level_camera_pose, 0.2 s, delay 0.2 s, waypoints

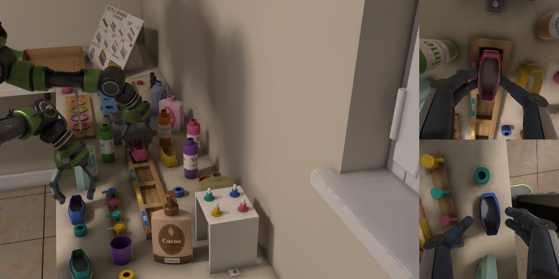R -361 747 1134, 3 98 -21, -98 -1 -21, 56, tips 0 -37 146, 12 36 147, -12 36 147. L -229 749 1436, -3 100 0, 96 2 27, 32, tips 0 25 145, 12 -25 146, -12 -25 146. Base. Camera 812, 0 45 89, 100 0 0
R410687533503598479402499479056t500500500i500500500m500500500 L443687609497600500596502527032t500500500i500500500m500500500 B500500500

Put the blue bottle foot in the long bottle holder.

R410693534503598479402499480049t500501500i500499500m500499500 L443690609499600500596501527018t500491497i500508498m500507498
